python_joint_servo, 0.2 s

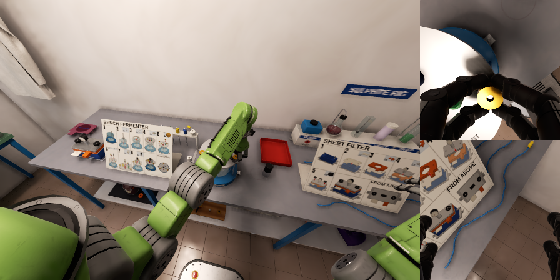R joints 49 -4 77 64 130 129 -132, 425 -613 1118, 33 -47 -82, -82 -57 0, 126, tips 18 -74 147, 18 74 147, -18 74 147, -18 -74 147. L joints -23 24 72 12 128 137 -163, 574 -14 1010, 0 0 -100, -70 -72 0, 2, tips 19 8 146, 18 -9 146, -18 -7 146, -18 10 146. Torso joints 721. Base. Camera 114 14 1571, 69 15 -70, 21 -98 0
right.servo_j([0.851, -0.065, 1.347, 1.118, 2.273, 2.246, -2.299])
right.gripper.move(0.126)
right.move_thumb(0.018, -0.074, 0.147)
right.move_index(0.018, 0.074, 0.147)
right.move_middle(-0.018, 0.074, 0.147)
right.move_ring(-0.018, -0.074, 0.147)
left.servo_j([-0.404, 0.420, 1.250, 0.206, 2.239, 2.390, -2.843])
left.gripper.move(0.002)
left.move_thumb(0.019, 0.008, 0.146)
left.move_index(0.018, -0.009, 0.146)
left.move_middle(-0.018, -0.007, 0.146)
left.move_ring(-0.018, 0.010, 0.146)
torso.move(0.721)
base.move(0.000, 0.000, 0.000)

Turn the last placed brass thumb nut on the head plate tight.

right.servo_j([0.851, -0.072, 1.348, 1.117, 2.280, 2.235, -2.291])
left.servo_j([-0.406, 0.419, 1.243, 0.209, 2.242, 2.384, -2.838])
left.gripper.move(0.001)
left.move_thumb(0.018, 0.009, 0.146)
left.move_index(0.018, -0.008, 0.146)
left.move_middle(-0.018, -0.008, 0.146)
torso.move(0.723)
